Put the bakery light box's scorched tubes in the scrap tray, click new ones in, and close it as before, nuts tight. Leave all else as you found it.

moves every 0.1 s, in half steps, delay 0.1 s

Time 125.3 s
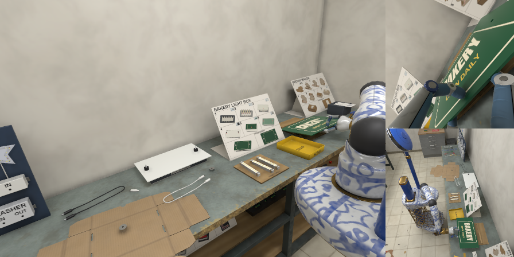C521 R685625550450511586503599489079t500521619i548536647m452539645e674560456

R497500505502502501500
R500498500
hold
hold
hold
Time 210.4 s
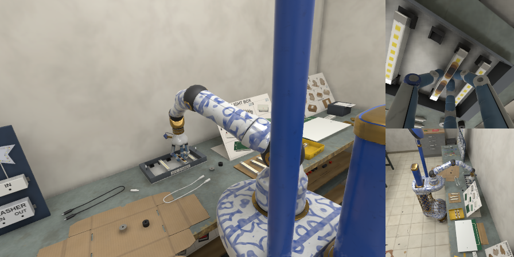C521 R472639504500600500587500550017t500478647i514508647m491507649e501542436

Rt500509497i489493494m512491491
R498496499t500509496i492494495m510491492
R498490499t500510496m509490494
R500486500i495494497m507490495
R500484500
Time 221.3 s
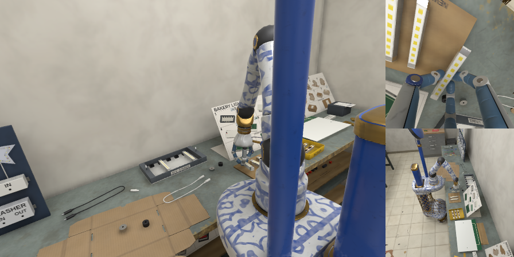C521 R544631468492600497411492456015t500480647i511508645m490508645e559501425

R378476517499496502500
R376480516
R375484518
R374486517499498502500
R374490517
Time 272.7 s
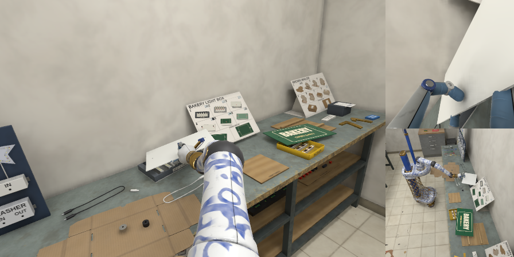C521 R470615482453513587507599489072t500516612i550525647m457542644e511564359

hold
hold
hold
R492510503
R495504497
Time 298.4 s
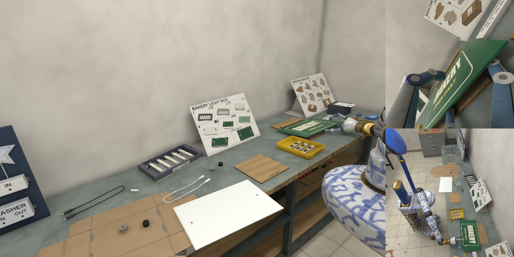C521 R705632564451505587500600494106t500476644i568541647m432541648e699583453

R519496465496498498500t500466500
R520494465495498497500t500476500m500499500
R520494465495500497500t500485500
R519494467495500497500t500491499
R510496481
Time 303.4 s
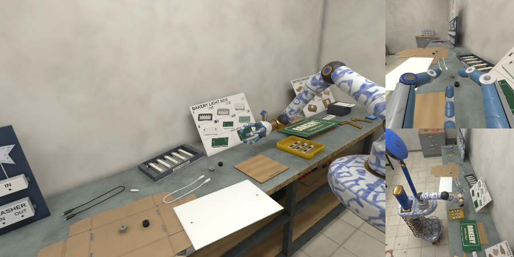C521 R558610495409507460468549581038t500473646i524514647m477514647e650540482

B519439500
B520437500
B521434500
B521433499
B521433499
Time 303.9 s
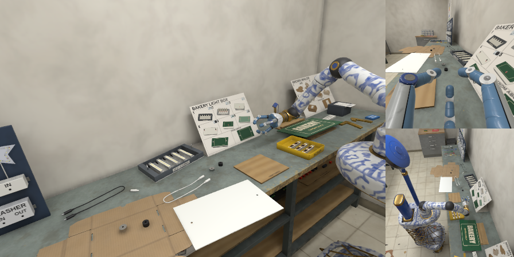C521 R580610519409507460468549581038t500473646i524514647m477514647e673540508

B520435500
B520437500
B519439499
B518442499
B516448500
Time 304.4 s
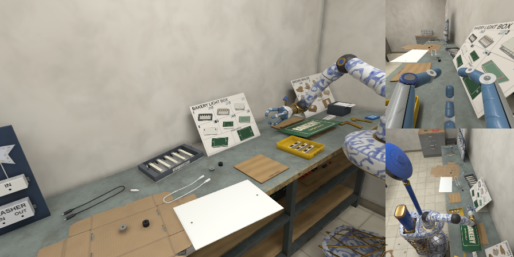C521 R605610546409507460469549581038t500473646i524514647m477514647e699540536

B515453500
B513459500
B510466500
B508473500
B506481500
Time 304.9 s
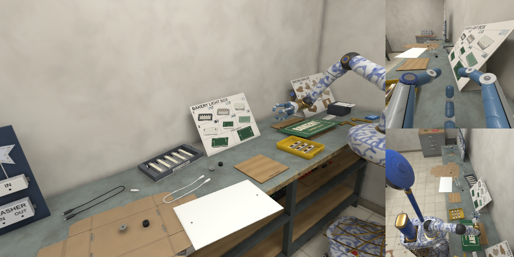C521 R623610566409507460469549581038t500473646i524514647m477514647e716540555

B504489500
hold
hold
R473504517
R446508539
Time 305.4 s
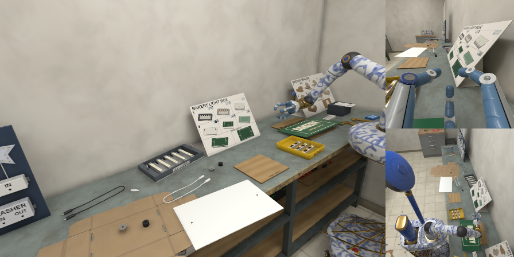C521 R626610570409507460469549581038t500472646i524514647m477513647e720540559

R428512553
R422512554
R430510549
R443508540
R467504524
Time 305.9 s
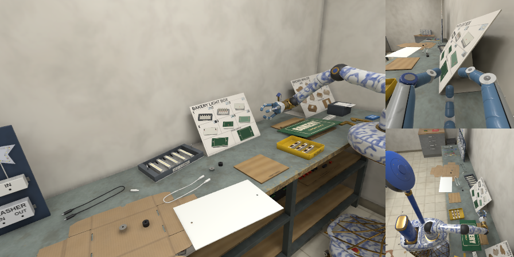C521 R607613583409508459467549581038t500472646i524514647m477513647e707555561

hold
R499498502
hold
hold
R500500500
R499500502
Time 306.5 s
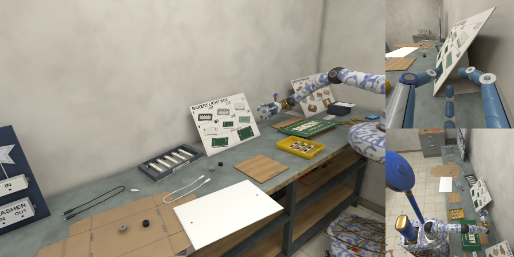C521 R604613585409507460468549581038t500472646i524514647m477513647e704559561

hold
hold
hold
Rt500512500i520512500m480512500
Ri522513500m478513500
Ri519511499m480511499
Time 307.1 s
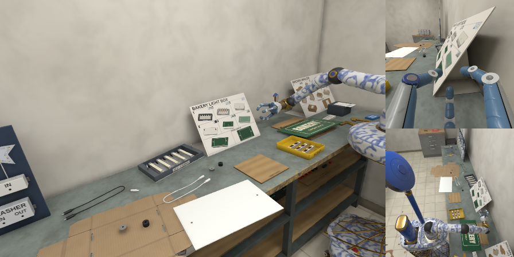C521 R604613585409507460469549581043t500475647i528516647m473516647e704559561

hold
hold
hold
hold
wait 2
R484504496498496504500
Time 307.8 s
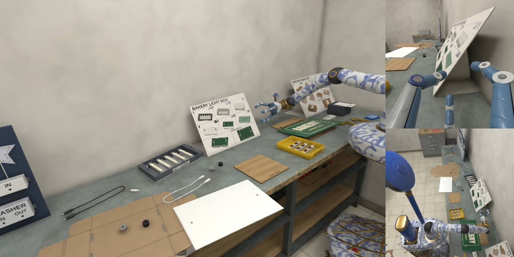C521 R604613585409507460469549581066t500484646i547527646m453527646e704559561

R469508491495494504500
R462510487494494503500
R462508487495494504500
R464506486496496503500
R466502483497498501500
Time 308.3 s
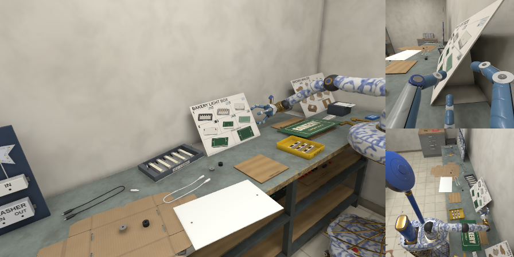C521 R596615582411503455462551577066t500484646i547527646m453527646e698569559

R467498481
R467500481
R469498482
R470496480
R470496480
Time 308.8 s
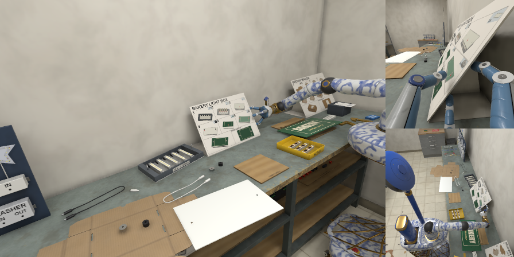C521 R587615577411502454462552577066t500484646i547527646m453527646e692572556

R472498481
R484498487
hold
hold
R500500500
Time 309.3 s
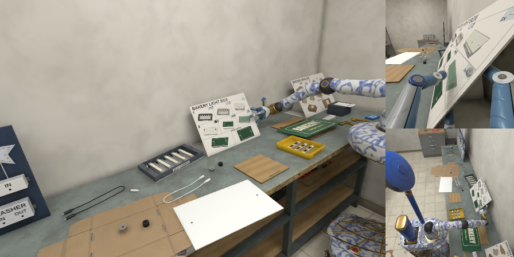C521 R582615574411502454462552577066t500484646i547527646m453527646e689571555

Rt500509499
Rt500529484
Rt500538468
Rt500532464
Rt500526457
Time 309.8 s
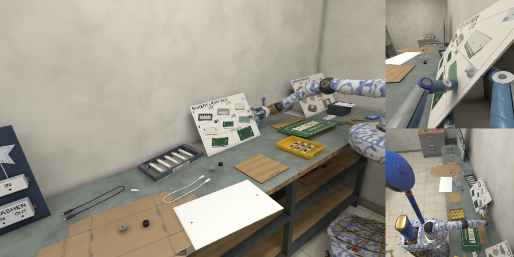C521 R582614573411502454461552576063t500511631i547527646m453527646e689571555

Rt500521455
Rt500518452i501496501m501499501
Rt500518455i500491502m501496502
Rt500518458i500486502m501492502
Ri497480501m502487501
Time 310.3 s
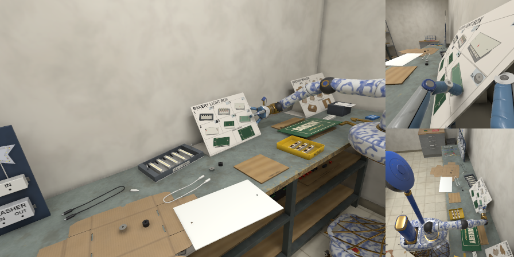C521 R582613571412501453460552576072t500516623i549532646m452532647e689571554

Ri495477500m504483501
Ri493474499m504481500
hold
R503510515
R513510509
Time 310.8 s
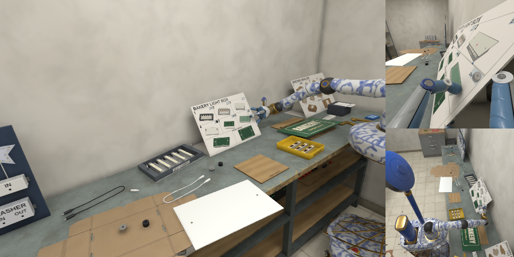C521 R582614572412501453460552575067t500514624i549527647m452527647e689572554

R525508504503504499500
R533506497i497499499m501499499
R533508488i495498498m502497498
R534508486i493493497m502493498
R533510488i491483499m499483499
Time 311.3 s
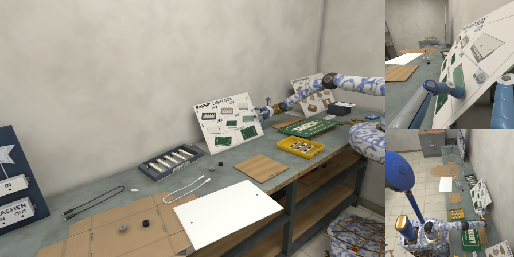C521 R588614570411500453460551576075t500520617i549536645m455535645e694566557

R533510488i491473500m497475499
R532510485i491468502m498474501e516470504
R533510483e514472503
R533508483e521474504
R532508483
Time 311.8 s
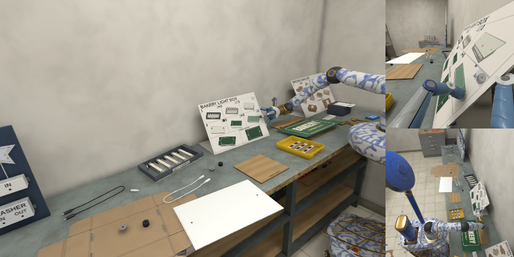C521 R596614567411500455461551577074t500520617i548535645m455534646e700558559

R529508479
R530506477500500496500
R528506476
R528506476500500496500
R528506476i498488501m497487500
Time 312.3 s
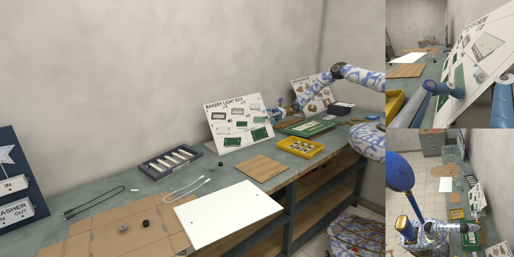C521 R604614561410500457463550578074t500519617i548534646m455534646e706553560

R528506476500500496500i497482500m495481499
R528506476500500496500i496476500m494476499
R529508474498500495500i494469499m496475499
R528508476i489467499m498474499
R517510484500498496500i487465498m500473499
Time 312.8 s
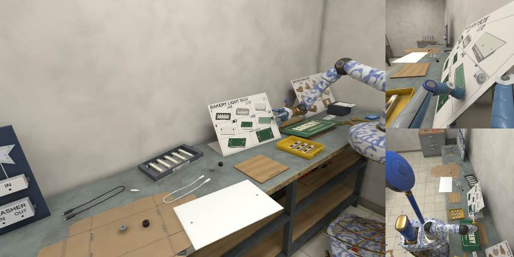C521 R611614555409501459465551579074t500519617i548535646m455534646e711547560

R508510493
hold
hold
hold
Rt500510483i499497500m499497500
R503510499t500499500i500500501m499500500
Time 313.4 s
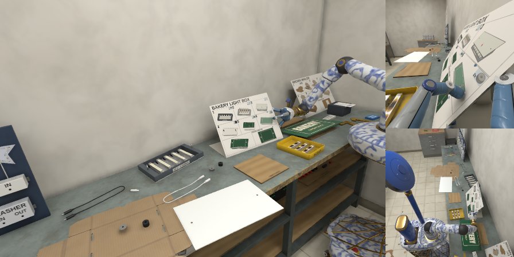C521 R612614554409501459465551579072t500518617i548533646m455533646e712546560

Ri501500500m499500500
Rt500498500i501499500m498500500
R504500502t500498500i502500500m497500500
R507498504499502502500t500496502i502500500m496501500
R509496505t500480516i509501500m491501500
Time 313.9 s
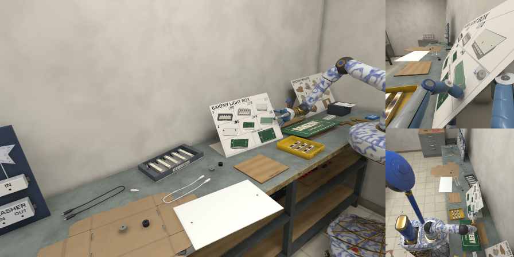C521 R613615554409502458465551578074t500515618i550535646m453534646e713546560

R512496504t500466522i515504500m487503500
R515496506t500456521i521506499m484504500
R519496507t500456513i521507497m484506500
R527496509t500457507i510504499m489504500
R533498510t500465501i499500501
